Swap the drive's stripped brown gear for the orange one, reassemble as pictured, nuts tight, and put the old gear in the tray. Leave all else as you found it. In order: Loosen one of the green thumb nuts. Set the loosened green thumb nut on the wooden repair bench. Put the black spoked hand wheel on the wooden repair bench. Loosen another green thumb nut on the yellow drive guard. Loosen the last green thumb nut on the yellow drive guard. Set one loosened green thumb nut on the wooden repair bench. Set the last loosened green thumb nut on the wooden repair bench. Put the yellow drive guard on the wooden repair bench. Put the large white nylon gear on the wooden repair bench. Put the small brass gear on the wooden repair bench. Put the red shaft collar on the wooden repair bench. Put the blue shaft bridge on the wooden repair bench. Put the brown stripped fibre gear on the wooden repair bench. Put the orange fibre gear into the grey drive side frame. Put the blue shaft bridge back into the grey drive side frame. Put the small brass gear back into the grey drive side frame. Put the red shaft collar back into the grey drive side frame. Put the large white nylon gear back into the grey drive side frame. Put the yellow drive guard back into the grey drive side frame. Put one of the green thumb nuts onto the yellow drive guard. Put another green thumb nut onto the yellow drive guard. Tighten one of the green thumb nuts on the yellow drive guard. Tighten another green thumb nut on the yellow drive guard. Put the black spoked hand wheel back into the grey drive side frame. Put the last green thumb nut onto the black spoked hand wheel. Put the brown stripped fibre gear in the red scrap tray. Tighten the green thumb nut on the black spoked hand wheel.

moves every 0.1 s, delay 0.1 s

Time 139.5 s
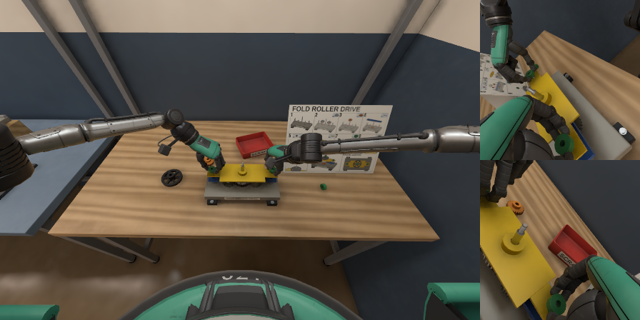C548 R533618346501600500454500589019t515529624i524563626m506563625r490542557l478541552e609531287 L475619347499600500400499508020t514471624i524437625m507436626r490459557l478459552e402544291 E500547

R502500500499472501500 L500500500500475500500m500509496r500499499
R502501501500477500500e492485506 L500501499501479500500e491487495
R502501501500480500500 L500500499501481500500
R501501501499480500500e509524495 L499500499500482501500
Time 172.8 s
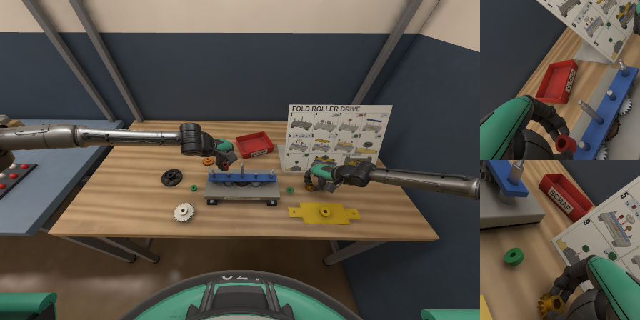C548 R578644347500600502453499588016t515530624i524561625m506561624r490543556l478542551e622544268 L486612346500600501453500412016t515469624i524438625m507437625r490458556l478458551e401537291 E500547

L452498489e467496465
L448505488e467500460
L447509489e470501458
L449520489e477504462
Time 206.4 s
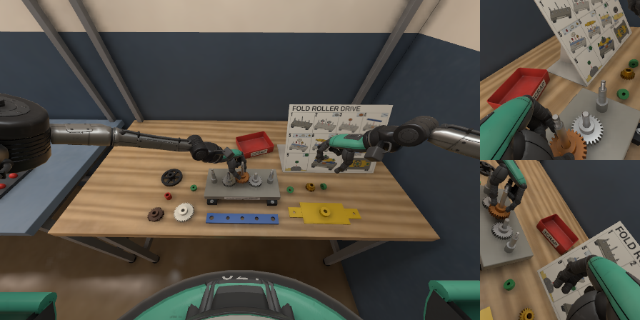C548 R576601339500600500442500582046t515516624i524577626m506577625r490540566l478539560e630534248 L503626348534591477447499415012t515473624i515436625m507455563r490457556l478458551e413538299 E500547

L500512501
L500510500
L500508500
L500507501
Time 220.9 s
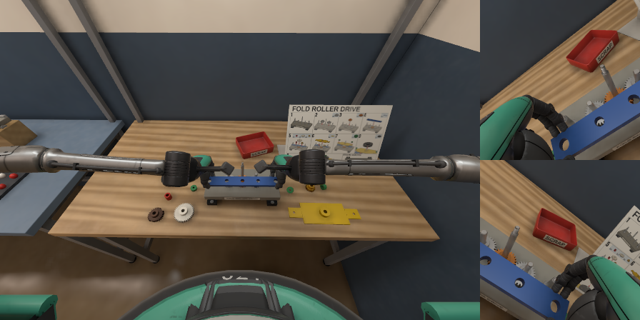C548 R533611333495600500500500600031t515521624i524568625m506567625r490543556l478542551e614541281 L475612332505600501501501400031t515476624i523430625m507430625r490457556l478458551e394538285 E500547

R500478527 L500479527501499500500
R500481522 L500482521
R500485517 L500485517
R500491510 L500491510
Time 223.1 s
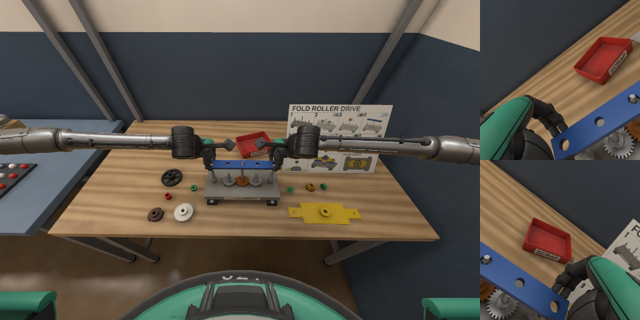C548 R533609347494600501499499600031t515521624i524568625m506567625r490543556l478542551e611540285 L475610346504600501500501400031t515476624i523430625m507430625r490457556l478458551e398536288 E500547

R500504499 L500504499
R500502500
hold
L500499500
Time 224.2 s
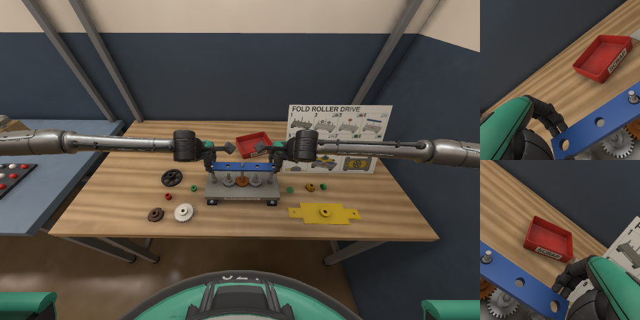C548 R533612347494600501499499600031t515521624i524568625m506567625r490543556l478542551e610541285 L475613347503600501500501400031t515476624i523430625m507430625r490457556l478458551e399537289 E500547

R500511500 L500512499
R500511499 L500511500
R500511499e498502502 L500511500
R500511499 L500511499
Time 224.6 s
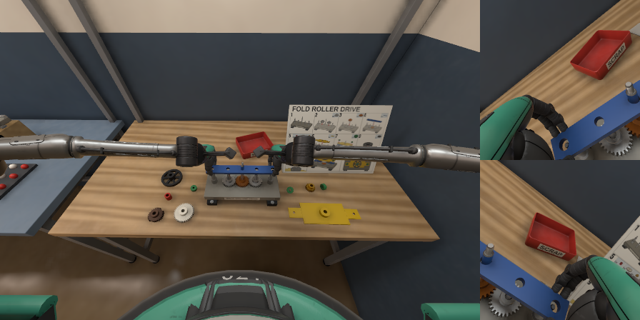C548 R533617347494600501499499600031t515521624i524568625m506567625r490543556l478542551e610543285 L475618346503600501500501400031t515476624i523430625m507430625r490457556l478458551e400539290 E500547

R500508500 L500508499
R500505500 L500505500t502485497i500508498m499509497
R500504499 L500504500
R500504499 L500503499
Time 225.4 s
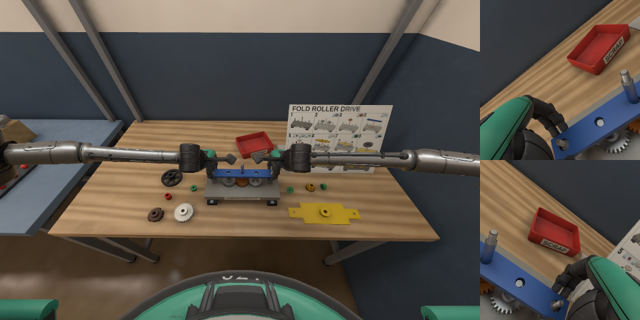C548 R533622347494600501499499600031t515522624i524568625m506567625r490543556l478542551e609545286 L475623346503600501500501400031t515477624i524431625m506430625r490457556l478458551e401542290 E500547

L500499499
hold
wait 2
R500509499 L500508499e503501502
R500518499 L500517499e505506503
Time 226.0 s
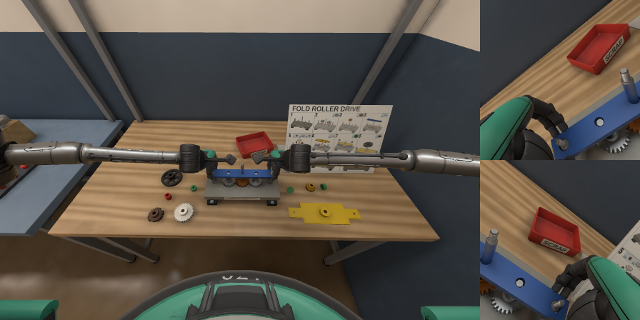C548 R533622347494600501499499600031t515522624i524568625m506567625r490543556l478542551e608545286 L475623346503600501500501400031t515477624i524431625m506430625r490457556l478458551e401542290 E500547

R500518499 L501519500e505508503
R500513499 L501514499
R499506499 L500506499
L500501499
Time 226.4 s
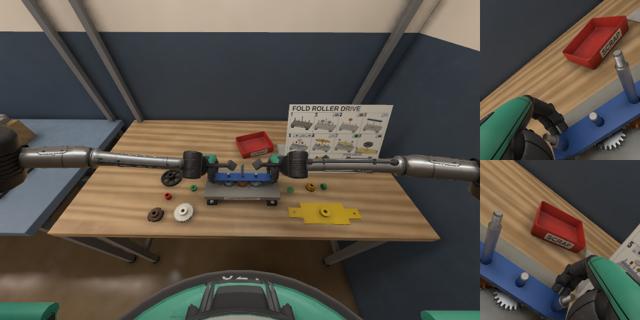C548 R533629347494600501499499600031t515522624i524568625m506567625r490543556l478542551e607548286 L475630346503600501500501400031t515477624i524431625m506430625r490457556l478458551e403545291 E500547

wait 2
R499501499t500508499i500496499m500496499 Lt501492499i500503500m500504499
Rt501500500i500500501m500500501 Lt501500500i500500501m500501500
Rt500499500i500501500m500501500 Lt500501500i500499500m500499500
Rt500499500i500502500m500502500 Lt500502500i500499500m500498500
Rt500498500i500502499m500502499 Lt500502500i500498499m500498500
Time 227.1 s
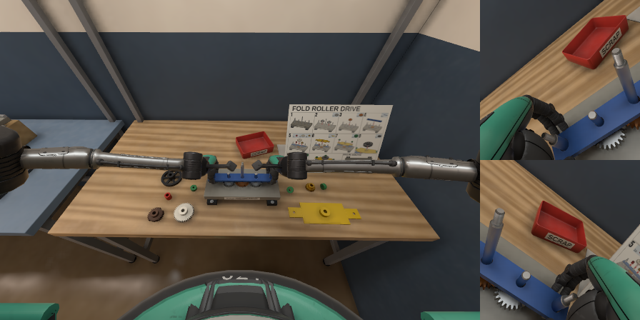C548 R533629347494600501499499600034t514520624i524569626m506569626r490543556l478542551e607548287 L475630346503600501500501400034t515478624i524429626m506429625r490457556l478458551e403545291 E500547

Rt500497500i500502500m500502500 Lt500503500i500497500m500497500
Rt500495500i500506500m500507500r500498504l500499503 Lt500505500i500495500m500495500r500502503l500502503
Rt500497500m500506500r500499504 Lt500504500m500496500r500501503l500501503
Rt501499500r500498507l501498506 Lr500502507l501502506
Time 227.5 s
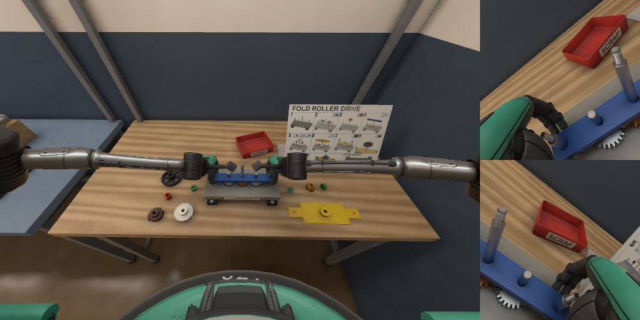C548 R533630347494600501499499600040t514518624i524572625m506572625r490543556l478541551e607548287 L475631346503600501500501400040t515481624i524426625m506426625r490457556l478458551e403545291 E500547

Rl501499503 Lr500501504l501501503
R501495501r499500504 L500495500
R500487500r500500502l500500502 L500487500r500500502l500500502
R500479500r500500502 L500478500
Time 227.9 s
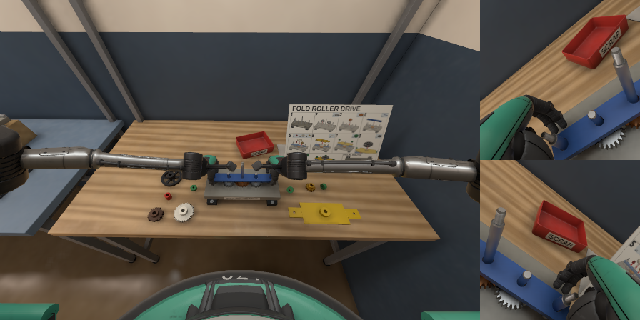C548 R533629347494600501499499600045t515516624i524576625m506577625r490541563l479540556e607548287 L475630346503600501500501400045t515483624i524423625m506423625r490459562l478460556e402545291 E500547

R500473500e504486499 L500472500r500500502
R502469500500499500500r500500502l500500502e506483497 L497468499500502500500r500500502l500500502
R505465500499496500500r500499501 L492465498500505500500
R518471500499492499500 L480471494499508500500l501500501
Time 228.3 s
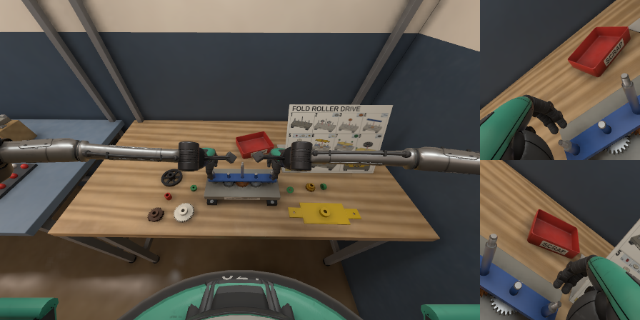C548 R533619347494600501499499600045t515517624i524577625m506577625r490541565l478540558e609543286 L474619346503600502500502400045t515483624i524423625m506423625r490459564l478460558e400540290 E500547

R536483500500489498500 L463485489499511501500r500501501l501501501e467486466
R547500499500488498500 L452503486499512501500e465493458
R548515499500487499500 L452517486500513501500e470501458
R545526500500487499500 L455527487500513501500
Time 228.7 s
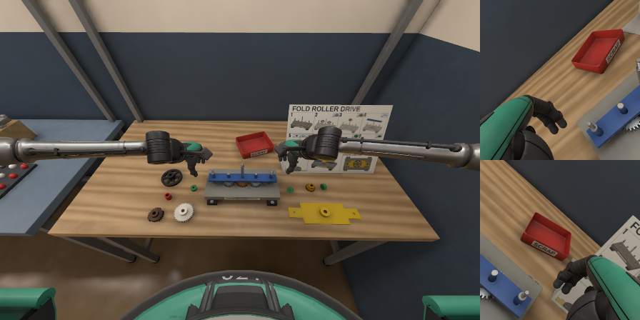C548 R546612347496600500485499599045t515517624i524577625m506577625r490540566l478540559e618538275 L461613342502600501485501401045t515483624i524423625m506423625r490460566l479461560e387535277 E500547

R542531500500488499500 L458532488499512501500
R538531500500489498500 L461531490499511501500
R534529500500490498500 L465529490500510500500
R530526499500491499500 L468526491500509500500
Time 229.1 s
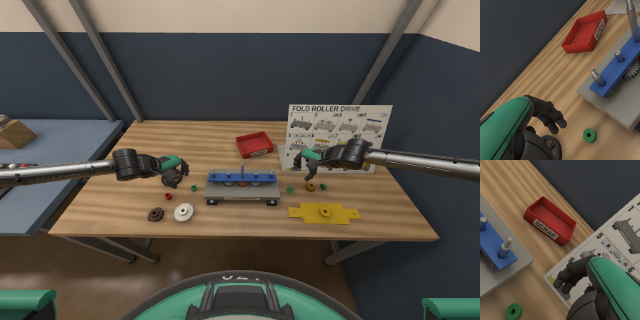C548 R564623347498600500467500594045t515517624i524577625m506577625r490540566l478540559e623539266 L443625337501600500468500405045t515483624i524423625m506423625r490460566l479461560e380537263 E500547

R526522499500492499500 L472522492500508501500
R522518500501493499500e499498502 L477518494500507501500e497507490
R518515500501494499500 L481515495500506500500
R513510500500496499500 L487511496500504500500
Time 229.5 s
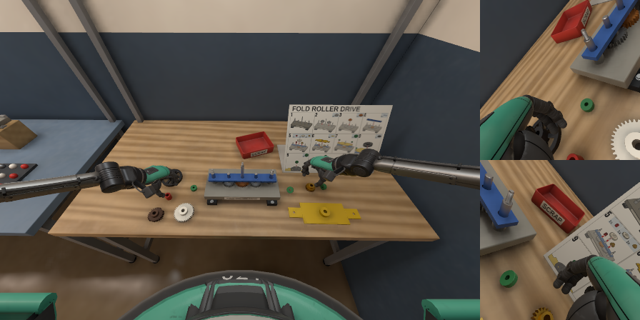C548 R575633347499600500456500590045t515517624i524577625m506577625r490540566l478540559e624540266 L432634334500600500457500410045t515483624i524423625m506423625r490460566l479461560e378539257 E500547

R506505500 L494504498
hold
hold
hold
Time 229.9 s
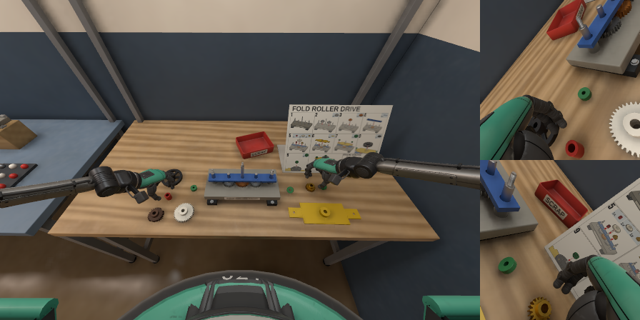C548 R578636347500600500453500588045t515517624i524577625m506577625r490540566l478540559e623539266 L428637333500600500453500412045t515483624i524423625m506423625r490460566l479461560e377540256 E500547

R499510499t500505500i500495500m500496500 L500508501t500495500i499505500m500505500
R499519498 L499515502
R499520498t500505500i500495500m500496500 L499517503t500495500i500505500m500505500
R499514499t500502500i500499500m500499500 L499514503i500501500m500501500
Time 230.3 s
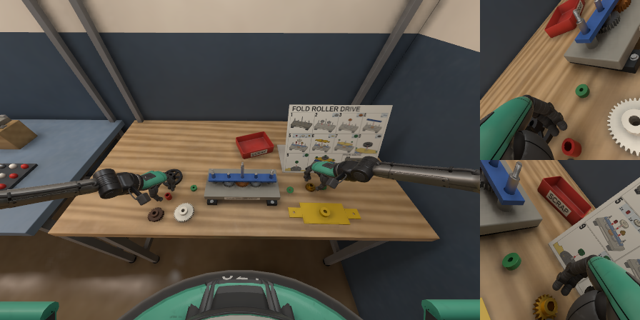C548 R578641346500600499453501588037t515520624i524572625m506573625r490540566l478540559e623541268 L428641333500600500453500412037t515480624i523428625m506427625r490460566l479461560e378541258 E500547

R500507499t500507499i499496499m500497499r500500499l501500499 L499511501t500492499i500504500m500504499r500500498l500499498
Rt500501500i500499500m500499500r500501500l501499500 L500508500t500499500i500501500m500501500r500500501l500499500
Rt500507499i500496500m500497500r500500499l501500499 L499505500r500500501
R500500500t500498501i500501501m500500501r500500501l500500501 Lr500500501l500500501
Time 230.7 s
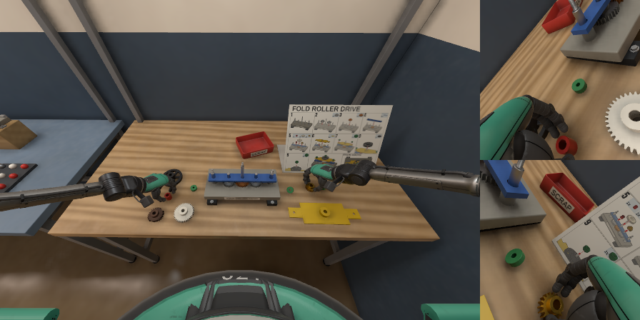C548 R578644346500600500453500588031t515525624i523570625m506571625r490540565l479539559e622543269 L428646334500600500453500412030t515475624i524430625m506430625r490460566l479461559e379543260 E500547

Rt500498500i500501500l500500501 Li500499500
R500500500
Rt500503500i500496500m500497500 Lt500497500i500503500m500503500
Ri500495500m500495500 Lt500495500i500505500m500505500
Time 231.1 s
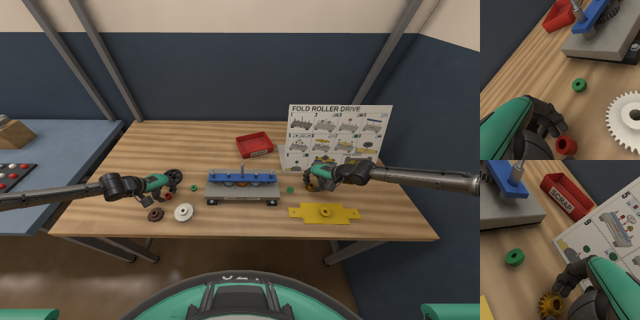C548 R578644346500600500453500588032t515523624i524570625m506571625r490540566l479539560e622543269 L428646334500600500453500412033t515477624i524429625m506430625r490460566l478461560e379543260 E500547

Ri500495500m500495500 Lt500495500i500505500m500505500
Rt500504500i500494500m500495500 Lt500495500i500505500m500505500
Rt500504500i500495500m500495500 Lt500495500i500505500m500505500
Rt500504500i500495500m500495500 Li500505500m500505500
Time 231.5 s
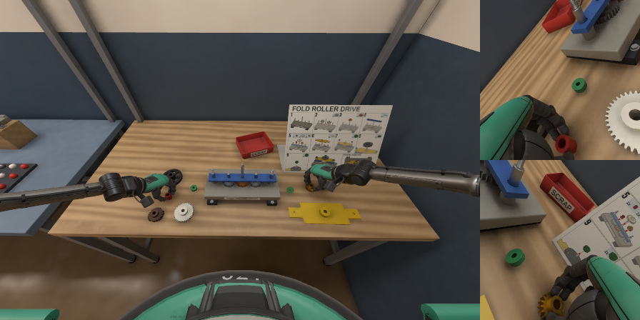C548 R578644346500600500453500588021t515528624i524563626m506565625r490540566l479539560e622543269 L428646334500600500453500412021t515471625i524435626m506436625r490460566l478461560e379543260 E500547

Rt500499500i500499500m500495500 Lt500501500m500505500
Rt500504499i500497499m500498499 Lt500496499m500502499
Rt500511497i499494498m500496498r500500498l500500498 Lt501488497i499504498m500504498r500500498l500500498
Rt501517495i499492497m500495497r500500497 Lt502481494i499506497m500505496r500500497l501500497
Rl501500497 Lt502481494i499508497m500507497
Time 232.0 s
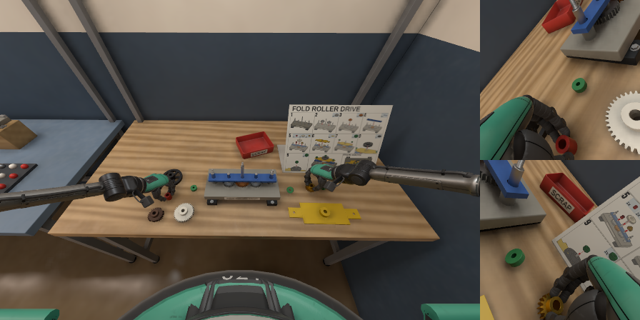C548 R578644346500600500453500588018t515529624i524561625m506562625r490540566l479539559e622543269 L428646334500600500453500412017t515471625i524438626m506439625r490460566l478461559e379543260 E500547

R500498500i499492498m500493497r500500497l501501497 L500498500i498509497r500500497l501499497
R500496500t502515496r500500497 L500496500i498510497m499509497r500500497
R500491500l500500498 L500491500t501484495l500500498
R500486500t502516495m499492497r500500497l500500498 L500487500r500500497l500500498
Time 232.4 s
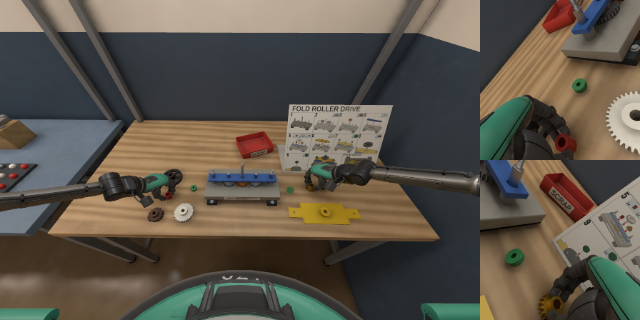C548 R578643346500600500453501588016t515530624i524561626m507562625r490540562l479540556e622542269 L427645334500600500453500412016t515468624i524437625m506438625r490460562l479460556e379543260 E500547

R500481500i498491497l500500498 L500482500
R500479500t503517495r500500497l500501498 L501480499r500499497l500499498
R500485500l500501498 L500486499
R500494500 L500494500r500499498l500499498
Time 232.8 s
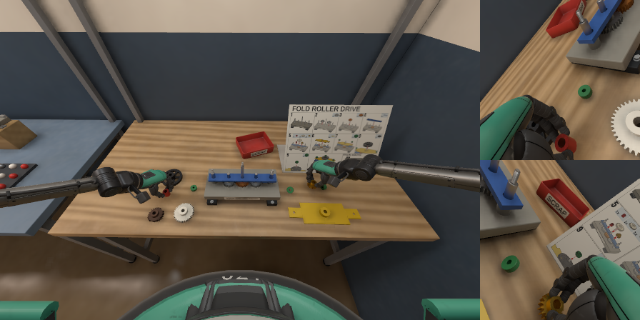C548 R578636346500600500453500588016t515531624i524561626m506562625r491540559l479540553e624540266 L428638334500600500454500411015t515469624i524438625m506439625r490460559l479460554e378540257 E500547

Rr499501498l500501498
hold
L500500500r499499499l500499499
Rr500502499
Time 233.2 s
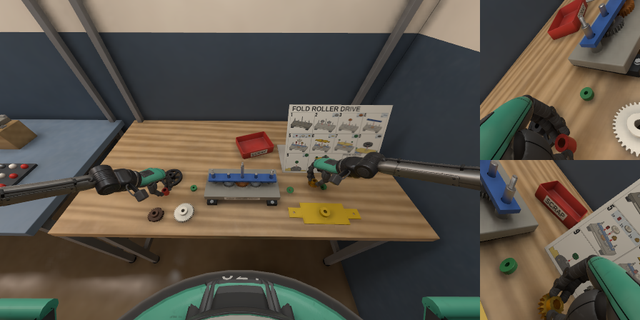C548 R578635346500600500453500588015t516531624i524561626m506562625r490541557l478541551e624540265 L428637334500600500453500411015t515469624i524438625m506439625r490459557l478459552e377540256 E500547

R499494499 L501495499
R497486498 L502488500r500498499
R496477497 L507481502
R495470496 L516478503
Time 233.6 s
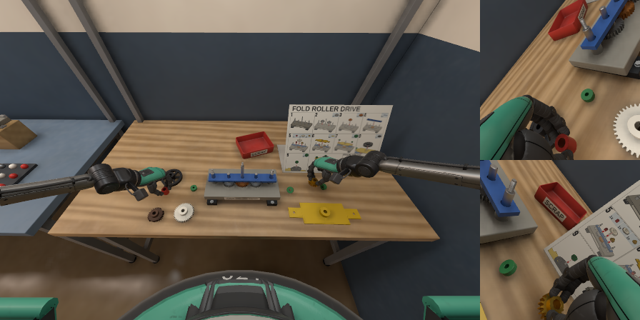C548 R577632346500600500453500588015t516531624i524561626m506562625r490542556l478542551e624539264 L428635334500600500453500412015t515469624i524438625m506439625r490458556l478458551e377539255 E500547

R493464495 L526476504
R492460494 L534475506
R493460494 L540473508
R493463496 L544471509
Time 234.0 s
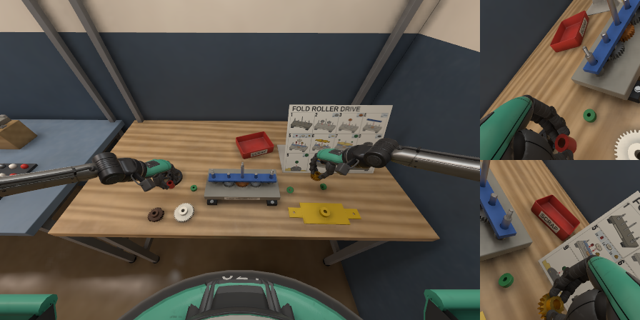C548 R575618344501600500453500588015t516531624i524561626m506562625r490542556l478542551e627536258 L438625336500600500453500412015t515469624i524438625m506439625r490457556l478458551e378538258 E500547

R494468496 L546471509
R495474497 L546472508e515492531
R497481498e502495496 L548477508501500500500
L550486509
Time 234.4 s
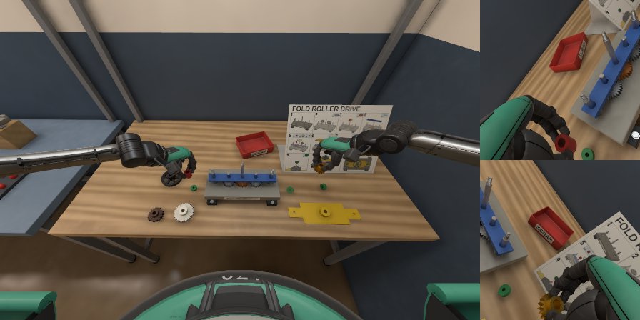C548 R572605342500600500453500588015t516531624i524561626m506562625r490542556l478542551e629534253 L457613340500600500453500412015t515469624i524438625m506439625r490457556l478458551e382536269 E500547

R499497500500500501500 L551494510
Ri498490496r500501500 L547499509
L541501508
L535505506
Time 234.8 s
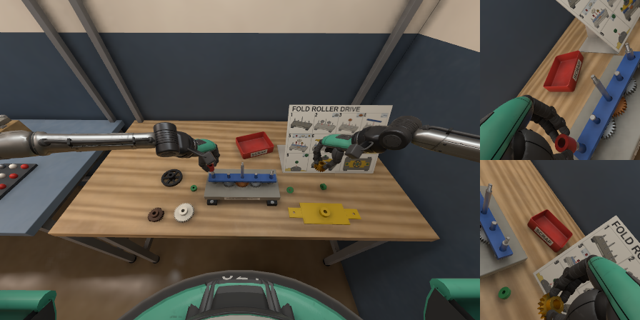C548 R572603342500600500453500588015t516531624i524561626m506562625r490542556l478542551e629534253 L477610344500600501453500412015t515469624i524438625m506439625r490457556l478458551e394536284 E500547

L527509504501500500500
L518514502
L509512502
L503507501
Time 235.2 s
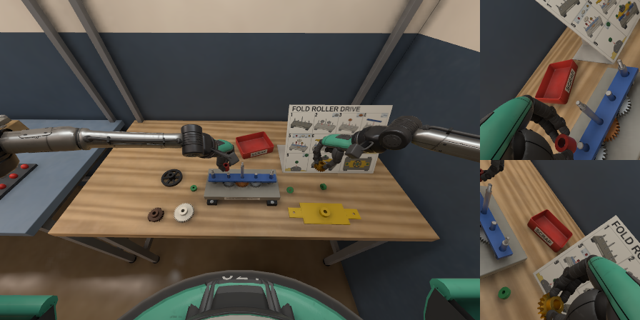C548 R572603342500600500453500588015t516531624i524561625m506562625r490543556l478542551e628534253 L489614346499600501453501412015t515469624i524438625m506439625r490457556l478458551e403539292 E500547

L501501500
hold
hold
hold
L499503500
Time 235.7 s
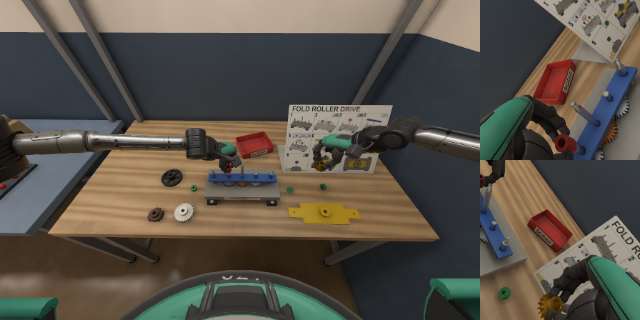C548 R572603342500600500453500588015t516531624i524561625m506562625r490543556l478542551e629534253 L490615346500600501453501412015t515469624i524438625m506439625r490457556l478458551e404541293 E500547

L499507500e501500501
L499509500
L500508500
L500507499
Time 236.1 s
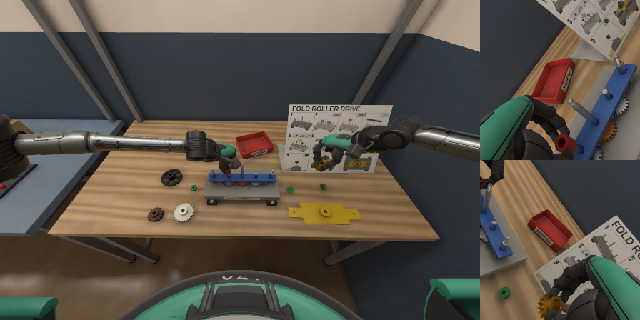C548 R572603342500600500453500588015t516531624i524561625m506562625r490543556l478542551e629534253 L490618346500600501453501412015t515469624i524438625m506439625r490457556l478458551e404541293 E500547

L500507499t500483495
L500506500
L500505500
hold
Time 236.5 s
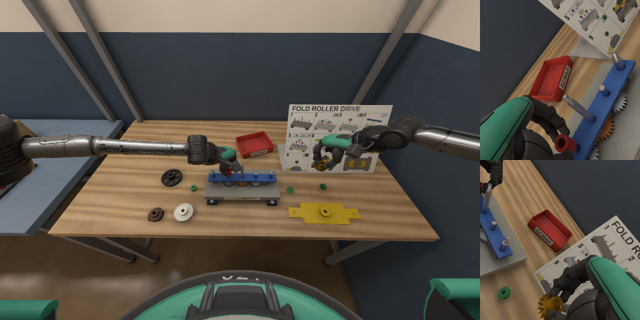C548 R572603342500600500453500588015t516531624i524561625m506562625r490543556l478542551e629534253 L490621346499600501453501412015t514469624i524438625m506439625r490457556l478458551e405542293 E500547

hold
hold
L499506500
L499511500
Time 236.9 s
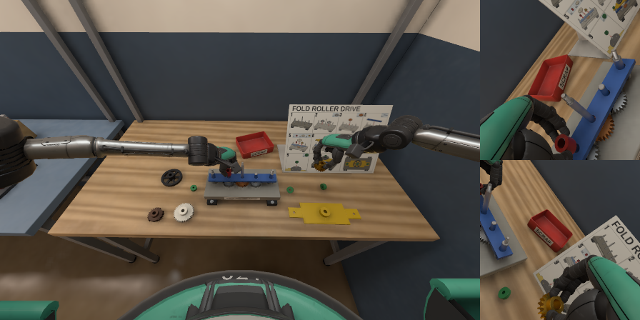C548 R572603342500600500453500588015t516531624i524561625m506562625r490543556l478542551e629534252 L490621346500600501453501412015t514469624i524438625m506439625r490457556l478458551e405543293 E500547

L500512499
L500508499
L500504500
R500499499
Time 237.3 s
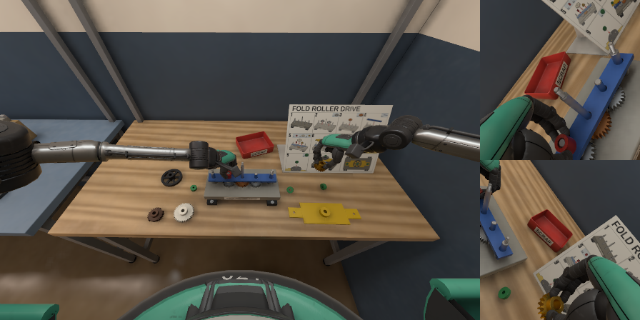C548 R572603342500600500453500588015t516531624i524561625m506562625r490543556l478542551e629534252 L490626346500600501453501412015t514469624i524438625m506439625r490457556l478458551e406545293 E500547

hold
hold
R498492501 Lt502487496i499507498m500506497
R496487501 Lt501496499i500502499m500502499
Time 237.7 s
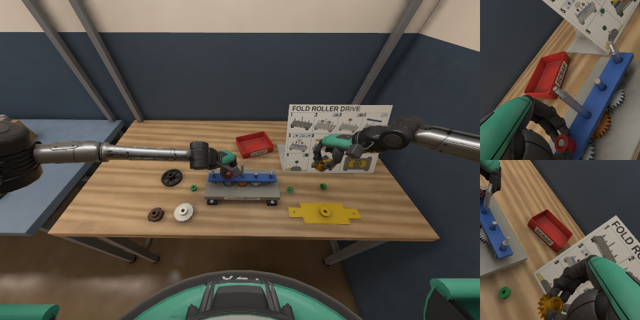C548 R572603342500600500453500588015t516531624i524561625m506562625r490543556l478542551e629534252 L490626346500600501453501412015t514469624i524438625m506439625r490457556l478458551e406546294 E500547

R497489500 Lt500501500i500499500m500499500
R497495500 Lt500501500i500499500m500499500
R487498501 Lt500502500i500498500m500498500
R473500502 L500499500t500502500i500498500m500498500
